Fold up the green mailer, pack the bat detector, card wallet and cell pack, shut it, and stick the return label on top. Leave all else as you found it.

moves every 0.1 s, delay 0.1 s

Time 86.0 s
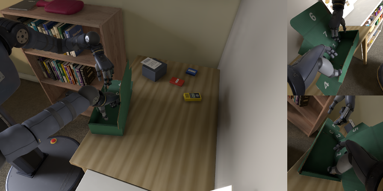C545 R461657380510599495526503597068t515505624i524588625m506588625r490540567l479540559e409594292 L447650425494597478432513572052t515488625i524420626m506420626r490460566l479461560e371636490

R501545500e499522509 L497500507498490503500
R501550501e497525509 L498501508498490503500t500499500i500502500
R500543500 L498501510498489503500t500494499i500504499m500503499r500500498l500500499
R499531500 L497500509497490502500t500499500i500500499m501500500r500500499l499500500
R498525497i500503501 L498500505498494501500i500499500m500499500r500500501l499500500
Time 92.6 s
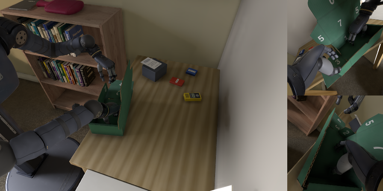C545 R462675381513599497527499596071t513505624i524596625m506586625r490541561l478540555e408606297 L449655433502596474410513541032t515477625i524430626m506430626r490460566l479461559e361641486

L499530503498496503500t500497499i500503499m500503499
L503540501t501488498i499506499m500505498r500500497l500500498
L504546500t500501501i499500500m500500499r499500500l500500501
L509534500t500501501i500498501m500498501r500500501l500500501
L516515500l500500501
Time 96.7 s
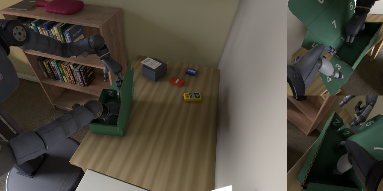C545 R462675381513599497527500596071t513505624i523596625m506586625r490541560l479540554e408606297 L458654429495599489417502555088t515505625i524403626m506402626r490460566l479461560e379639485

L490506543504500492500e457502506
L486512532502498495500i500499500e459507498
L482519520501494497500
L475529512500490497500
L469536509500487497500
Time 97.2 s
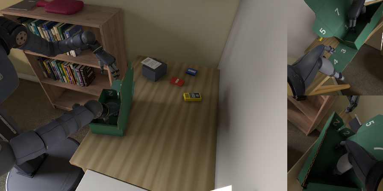C545 R462675381513599497527500596071t513505624i523596625m506586625r490541560l479540554e408606297 L449658449508599495416510553094t515508624i524399625m506399625r490460566l479461560e356641486

L465539509499485498500
L464540508499484498500
L465540508499485498500
L468537507499486498500
L481524505499491499500
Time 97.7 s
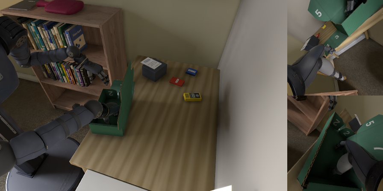C545 R462675381513599497527500596071t513505624i523596625m506586625r490541560l479540554e408606297 L431676453515599496406515531094t515508624i524399625m506399625r490460566l479461560e322646467

L495510501500497500500
hold
hold
L503501500
hold
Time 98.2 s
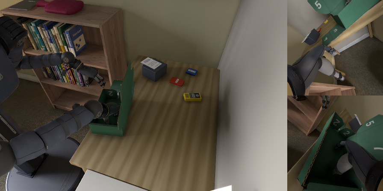C545 R462675381513599497527500596071t512505624i523596625m506586625r490541560l479540554e408606297 L424684455517598497404518521094t515508624i524399625m506399625r490460567l479461560e314645460

Lt502495500i498488495m498488498
Li499489496m498487498
Lt502493500i500490496m498487497
Lt501490500i502490495m499487496
Li501492496m500488496
Li501491495m500488495
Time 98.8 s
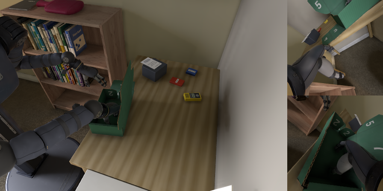C545 R462675381513599497527500596071t512505624i523596625m506586625r490541560l479540554e408606297 L424684455517598497404518521096t517499625i523386620m504383622r490460567l479461560e314645460

Li501491495m500488494
Li501493495m500490495
Li501494496m500493497
Li500495496m500495498
Lt500501500i500493495m500496499
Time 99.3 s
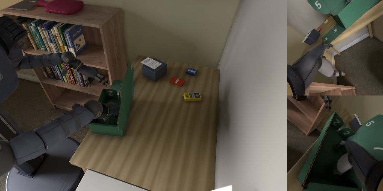C545 R462675381513599497527500596071t512505624i523596625m506586625r490541560l479540554e408606297 L424684455517598497404518521096t517493625i525373613m504366615r490460567l479461560e314645460

Lm500496498
Li501495495m500496498
Li501496496m500496498
Li501496496m500496498
L502501499i500495496m500496498
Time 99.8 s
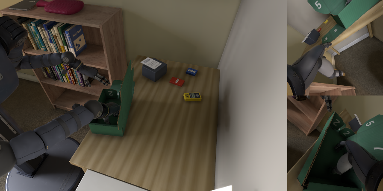C545 R462675381513599497527500596071t512505624i523596625m506586625r490541560l479540554e408606297 L424684455517598497404518521096t517494625i526365606m504359612r490460567l479461560e314645460

Li500497497m500496498
Lm500496497
L503501500i500497497m500497498
Lm500498498
L503504500
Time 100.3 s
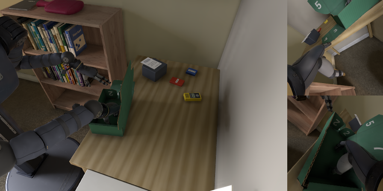C545 R462675381513599497527500596071t512505624i523596625m506586625r490541560l479540554e408606297 L423683454517598497404518521096t517494625i526362604m504353608r490460567l479461560e314645460

R499521495 L503520499
L504534499e501499504
L507530499e505499508
L512518499e510504504
R498520495 L523507497e520513500
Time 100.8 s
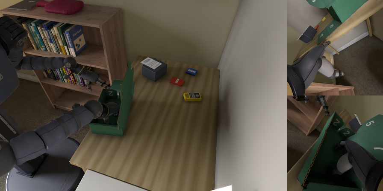C545 R462675381513599497527500596071t513505624i523596625m506586625r490541560l479540554e408606297 L424693454517598497404517521096t517494625i526358600m504352607r490460567l479461560e315645461

L530499496e527517500
L523485498
L511473501500501500500
L511466502499507497500
L518465500498513494500
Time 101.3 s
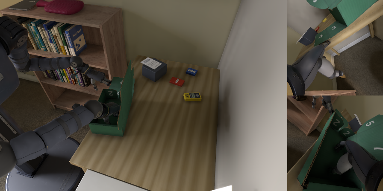C545 R462675381513599497527500596071t512505624i523596625m506586625r490541560l479540554e408606297 L434689454517598497404518521096t517494625i526358600m504352607r490460567l479461560e324650463

L520465492497515493500i501499499
L518468482497515493500i501497496
Rt503507500m500499500 L516475476496515493500
Rr500500499 L515484474496514494500i501497496e518499510
L515491474496513494500i502496496e519502505
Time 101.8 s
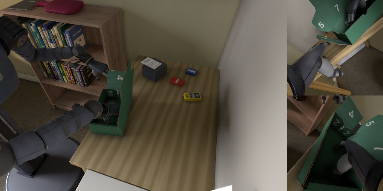C545 R462675381513599497527500596071t512505624i522596625m506586625r490541560l479540554e408606297 L442671447528595486416531544096t517494625i526359600m504352607r490460567l479461560e333643478

Rt503506501 L514496474496512495500i503496496
Rt503504501i501494501m500501500 L510500483498508497500i503497496
Rt503503501i501495501r500500501l500500501 Li503498497
Rr500500502l500499502 Li502497495
Rt503502501m500501500r500499503 Li501497495
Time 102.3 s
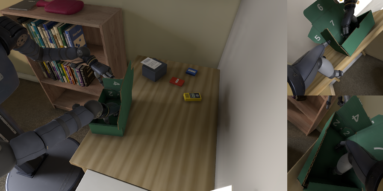C545 R462675381513599497527499596071t512505624i522596625m506586625r490541560l479541554e408606297 L447667437532592477427539556096t517494625i527356597m504352607r490460567l479461560e340644480

Rl500499502 Li500496495
Li499496495
Rt503504501i501495501 L505492492499502499500t498492499i497529523m502549518
Rt503506501i501494501m500499500r499500499l501501499 L509475479496505497500i497552531m502554518
Rt503507501m500498500r499501498 L512469473497509496500t498494500i498552527
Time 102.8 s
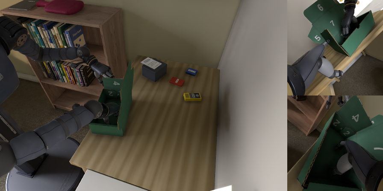C545 R462675381513599497527499596071t512505624i522595625m506587625r490540563l478539557e408606297 L447667437532592477427539556096t517494625i526354594m504353608r490460567l479461560e341644480

Rt503508500i501493501l500501498 L512477476500512498500i501535510
Rr500501498l500500498 L511489482503515500500i502519502m500512500
Rt503507500r500501498l500500498 L510496486506517501500i503511500m500513500
R499520495t503506501i501494501m500501500 L510501488508518502500i502504500m500512500
Rt503505501 L510504490509518503500t500497499i502500500m500499500r500500499
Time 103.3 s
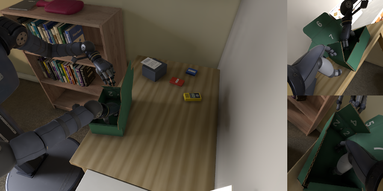C545 R462675381513599497527499596070t512505624i522595625m506585625r490542560l478540554e408606297 L453655426530591470443542571057t515487625i522418625m506413625r490460567l479461560e357641487

Rt503504501i501495501m500502500r500499501l501500501 L510505491509518502500t501489499i501502500m500501500r500500498l500500498
Rt503503501r500499502l501500502 L510506491509518501500t501483497i501505499m500504499r500500497l501500497
Rr500499503l501499503 L510508491509518501500t500503500i501497500m500505500r500500501l500500501
L509509492509517501500i502495501r500500501l500500502
Rt503504501 L509510492508517500500i502492502l500500502
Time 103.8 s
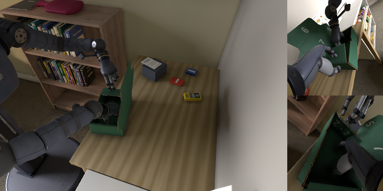C545 R462675381513599497527499596071t512505624i522595625m506587625r490541561l479540555e408606297 L456656422520595477466529590038t516475623i522425624m506419625r490460564l479461558e376633491

Rt503505501i501494501m500499500 L509511492508517499500i502494501
Rt503506501r500500499l500501499 L508512493508517499500
Rr500500498 L508512493508518499500i500498500
Rm500499500r500501498l500501498 L507510494506514499500
Rr500501498 L505506497503506500500i499501500
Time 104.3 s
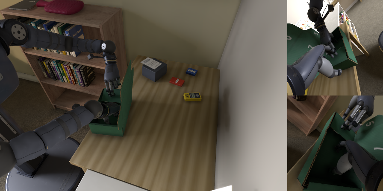C545 R462675381513599497527499596071t512505624i522596625m506586625r490541562l479540556e408606297 L459661418514598487501513599053t515486624i525417626m506420625r490460566l479461560e390632487

Li499503500
Lm500500501
hold
L503504499501501501500t500495500i500505499m500505500
L504506496503503503500
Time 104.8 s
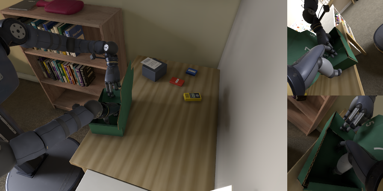C545 R462675381513599497527499596070t512505624i522596625m506586625r490542560l479540554e408606297 L460661417514598489507510599052t515487624i524418626m506420625r490460566l479461560e393632485

L504509496505504504500i500505500m500505500
L504512498505502502500t500496500i500505500m500499500
Rr500500501 L503513501504500500500
L503510503504500500500t500497500i500499500
L503507503505500500500t500497500i500498500
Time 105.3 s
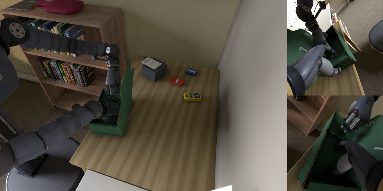C545 R462675381513599497527499596070t512505624i522596625m506586625r490542560l479540554e408606297 L460664416511599494511505599042t515481624i524425625m506424625r490460566l479461560e396632483

L503505503505500500500t500497500
L503503502504500499500t500497500
L504503503504500499500t500497500i500499500
L504503503504499500500t500497500
L503503503t500497500
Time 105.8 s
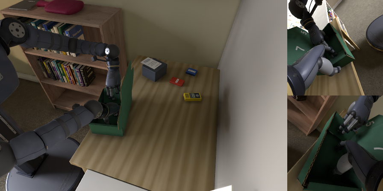C545 R462675381513599497527499596070t512505624i522596625m506586625r490542561l479540554e408606297 L460666418512599501511498599040t515477624i524422625m506422625r490460566l479461560e397631483

L503503502t500497500i500500501m501500500
Lt500497500
Li500500501
Lt500499500i500502500m500502500
Lt500496499i500504500m499504500r500500499l500500499
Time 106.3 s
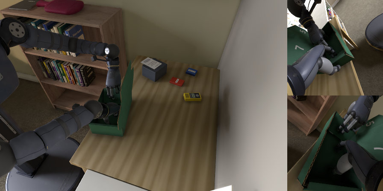C545 R462675381513599497527499596070t512505624i522596625m506586625r490542561l479540554e408606297 L460666419512599504510495599037t515472624i524420626m507420625r490460566l479461560e397631483

Lt500496499i500505499r500500498l500500498
L503503501t500496499m500504499l500500498
Lt500497499i500504499m500504499r500499498l500499498
hold
hold
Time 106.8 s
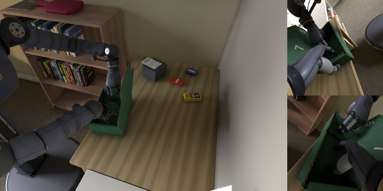C545 R462675381513599497527499596070t512505624i522596625m506586625r490542561l479540554e408606297 L460666419512599504510495599031t516469623i524422625m506423625r490459563l478460557e397631483

hold
L503502501r500500499
hold
hold
L503503501
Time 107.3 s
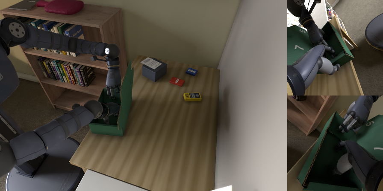C545 R462675381513599497527499596070t512505624i522596625m506586625r490542561l479540554e408606297 L460666419512599504510495599030t516468623i524423625m506423625r490459562l478460557e397631483

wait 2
Lt500499500
hold
Li499503500
L503503501
hold
Li500504500
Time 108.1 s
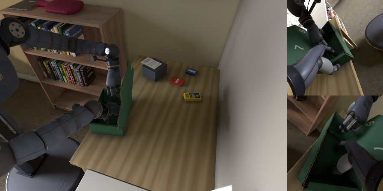C545 R462675381513599497527499596070t512505624i522596625m506586625r490542561l479540554e408606297 L460666419512599504510495599029t515468623i523423625m506423625r490459562l478460557e397631484

L504502501t500499500
hold
Lt500499500m500503500
L503503501t500499500
hold
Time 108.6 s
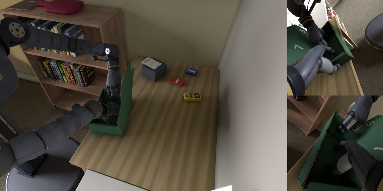C545 R462675381513599497527499596070t512505624i522596625m506586625r490542561l479540554e408606297 L460666419512599504510495599028t516467623i524423626m506424625r490459562l478460557e397631484

L504502503497500501500t500498500
L504501504492500501500i500504500
L504501504488500501500m500503499
L504502504486500502500
L504502504486500502500t500499500i499504499m500504499
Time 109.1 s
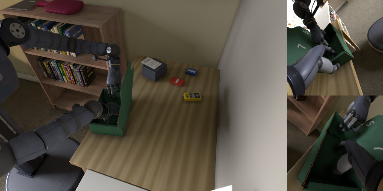C545 R462675381513599497527499596070t512505624i522596625m506586625r490542561l479540554e408606297 L460666420511599494510505599026t516465623i524424626m506425625r490459562l478460557e394631485

L504502504486500502500i499504499
L503502503489500502500
L503502502t500498499i500504499
Lt500497499i500505499m500504499l501500499
Lt500496499m500505499r500500499
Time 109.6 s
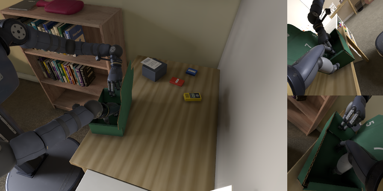C545 R462675381513599497527499596070t512505624i522596625m506586625r490542561l479540554e408606297 L460666421508596474510525596024t516464623i523425625m506426625r490459562l478460557e391634484

Lt500495499i500506500
Lt500495498i499506499m500505499l500500499
L504502501497500500500t501493498i499507499m500506499r500500499l500500499
L504502502493500501500t501492497m500507498
L503502503490500502500t501491497i500507499r499499498l500500499
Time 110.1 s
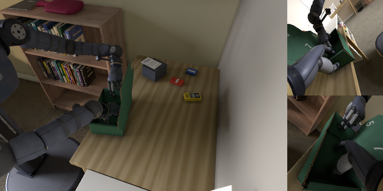C545 R462675381513599497527499596070t512505624i522596625m506586625r490542561l479540554e408606297 L461667421509596473510527596019t516462622i523428625m506428625r490459561l479460555e390635484

L503503502488500502500t501491497i500507499m499507498
L503503502488500502500t501490497i499507499m499507498l500500499
L503502502488500502500t501489496i499507498m499508498
L503503502489500502500t501488496i499507498m500508498r500500499l500499499
L503503501490500501500t501487495i499508498m500509497
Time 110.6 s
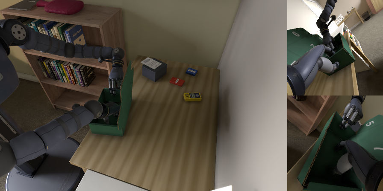C545 R462675381513599497527499596070t512505624i522596625m506586625r490542561l479540554e408606297 L461667421506588453509546588014t516460622i523431625m506430625r490458559l478460554e388639481

L503502501491500501500t502486495i499509498m500510497r500499499l501499499
L503502501493500501500t502485494i499510498m500511496r500499499l501500499
L503501500499500501500i499511497r500499499
L503500498509500500500t502484494m499513495r500500499l500500499
L503500497515500498500t502483493i499512497r500500499
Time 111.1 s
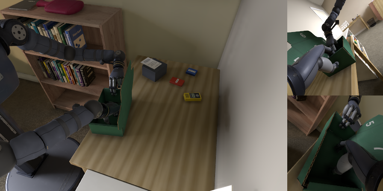C545 R462675381513599497527499596070t512505624i522595625m506586625r490542561l479540554e408606297 L461667422506582442509557582013t516459622i523430625m507430626r490458558l479459553e387642479

L502500497517500498500t502482492m499513495r500500499
L502501497518500498500t502479490i499513496m500514494r500499499l500500499
L503501497519500498500
L503502498515500499500
L503503499508500500500t502477489i498511497m499511496r500500499l500499499
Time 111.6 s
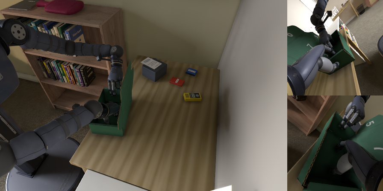C545 R462675381513599497527499596070t512505624i522596625m506586625r490542561l479540554e408606297 L461666421509596472510527596012t516460623i524433624m506432624r490457557l478459552e390635484

hold
hold
L503504502492500501500
L503504503485499502500
L503504503485499503500
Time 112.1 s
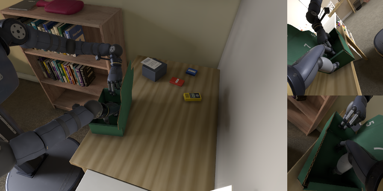C545 R462675381513599497527499596070t512505624i522596625m506586625r490542561l479540554e408606297 L461666421509596474511525596012t516460623i523433624m506433623r490457556l478458551e391634484

L503504502487500502500
L504504502488500502500
L504504502488500502500
L503503501489500502500
L503503501491500502500t503479491i499513497m500514495
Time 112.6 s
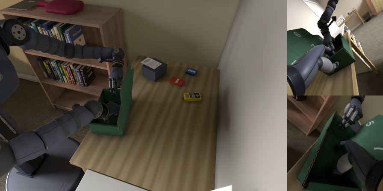C545 R462675381513599497527499596070t512505624i522596625m506586625r490542561l479540554e408606297 L461667422506588453509546588012t515459622i523432625m506431625r490457556l478458551e388640481

L503503501493500501500
L503502500495500501500
L503501498504500500500t503481491i498515495m499516493
L503500497513500499500
Rr500500499 L502500496517500498500
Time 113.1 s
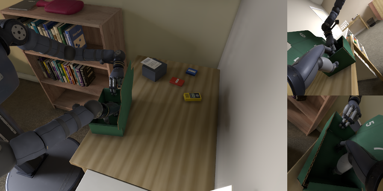C545 R462675381513599497527499596070t512505624i522595625m506586625r490542561l479540554e408606297 L461667422505584445509554584012t515458622i524430626m507430626r490457556l478458551e388641479

L502501496518500498500
L502501497518500498500
L503502497517500498500t503478490i499512497m500513495
L503503499511500499500
Lm500511496
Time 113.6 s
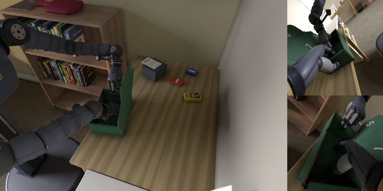C545 R462675381513599497527499596070t512505624i522596625m506586625r490542560l479540554e408606297 L461666421509596472510527596012t516460623i523433624m506433624r490457556l478458551e391634484

hold
hold
L503508501503499500500t501482492i500508498m499508498
L503511501505500500500t501485494i500506499m499506499
L503514501506500500500t501488495i500505499m500505499
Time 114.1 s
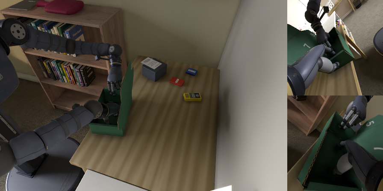C545 R462675381513599497527499596070t512506624i522596625m506586625r490542560l479540554e408606297 L461666421510597480510519598012t516461623i523433624m506433624r490457556l478458551e391634484

R499520496 L503517501506500501500t500489496i499504499m500504499
L503519501506500501500t501491497i499506499m500505499
L503521501507500501500t501492497i499506499
L503522501507500501500t501493498
L502523502507500501500t501493498m500506500
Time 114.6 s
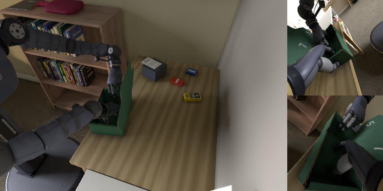C545 R462675381513599497527499596070t511506624i522596625m506586625r490542560l479540554e408606297 L461668421511599489511510599016t515460623i524430625m506430624r490457556l478458551e393633484

hold
Rt504503501r500500501 Li500507499
Ri502495501m500501500l500500501
hold
Rt504502500r500499501 L502523504t501493498i499506499
Rt504503500i502495501 L503527505
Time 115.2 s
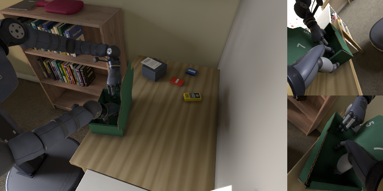C545 R461675381513599497527499596069t511507624i522595625m506586625r490542561l478540555e408606297 L461669420513599492511507599017t516462623i524430625m506430625r490457555l478458551e393633484

Rt504504501i502494501m500499500 L503532506
Rt504503501r500500499 L502532506
Rt505501501i502495501m500501500
Rm500501500r500501500 L502532506
Rt505500500r500500501l501499501
Rm500501500r500500502
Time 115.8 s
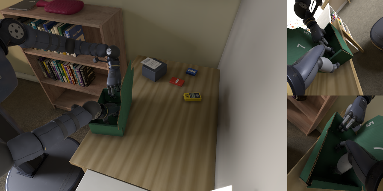C545 R461675381514599497527499596068t510508624i522595625m506586625r490541561l478540555e408606297 L461669420515598492511507599017t516462623i524430625m506430625r490457554l478458551e393633484

Rl501499502 L502533507
Rt505499501r500500502 L502535507
hold
Ri501496500l500500501
Rr500500501
hold
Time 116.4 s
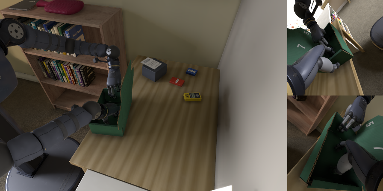C545 R461675381514599498527499596068t510508624i522595625m506587625r490541564l479539558e408606297 L461669420516598491511507599017t516463623i524430625m506430625r490457554l478458551e393633484

L502533507t500494498i499504499m500504499r500500502
R503521498t505499501 L503524505505499506500t500498500i500502500m500501500r500500501
R504522498 L503514502507499505500t500501500i500499500m500499500
Rl500500501 L504504499508499503500t500502500i500498500m500498500
L504494497508499502500t500503500i500497500m500497500
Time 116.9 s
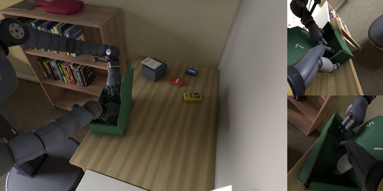C545 R462675381513599498527499596070t511505624i523592625m506587625r490541564l479539558e408606297 L461669420514599497511501599020t516464624i524428625m506429625r490457554l478458551e394632484

L504493497507500499500
Ri500500501r500500501 L503498497508501497500t500502500r500500499
L503502498509500497500
L503504498509500496500m500501500
Rt503503501 L502507498511501495500
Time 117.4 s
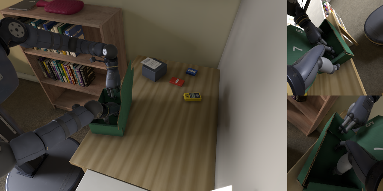C545 R462675381513599498526498596070t512504624i523592625m506587625r490541565l479539559e408606297 L461666419519597513510485598027t516467624i524425625m507426625r490457554l478458551e398630483

Rt503504501i500499501m500499500r500500499l500500499 L502509498513501495500i500502500
Rt503505501r500500498l500500498 L502512498510501497500
Ri500498500r500500497 L503513499505500499500t501499500
Rt503507500i500497500m500499500l501501498 L503510500m500501500
Rm500499500r499500497l501501498 Lt501498499m500503500
